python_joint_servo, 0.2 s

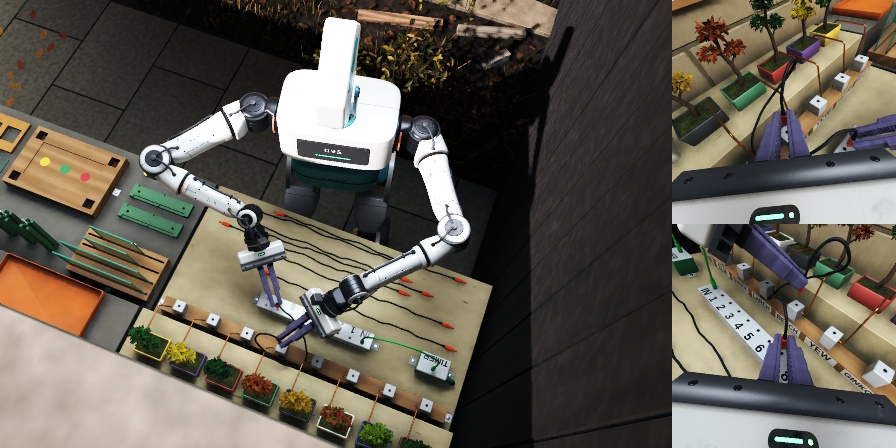R joints 86 54 -100 128 30 -50 69, 533 -103 91, 72 38 -58, 47 -88 0, 10. L joints 93 24 -99 81 87 -28 8, 649 -56 133, 50 -65 -57, -80 -60 -1, 11. Torso joints 301. Base. Camera 990 117 1793, -39 -5 -92, -15 99 2
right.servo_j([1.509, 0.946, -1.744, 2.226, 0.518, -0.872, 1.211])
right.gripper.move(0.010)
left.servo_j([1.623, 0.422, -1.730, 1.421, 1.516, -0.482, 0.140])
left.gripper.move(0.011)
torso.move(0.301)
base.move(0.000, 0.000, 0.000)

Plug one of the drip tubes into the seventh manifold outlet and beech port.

right.servo_j([1.480, 0.944, -1.753, 2.220, 0.460, -0.862, 1.242])
right.gripper.move(0.000)
left.servo_j([1.593, 0.423, -1.745, 1.417, 1.497, -0.447, 0.142])
left.gripper.move(0.000)
torso.move(0.302)
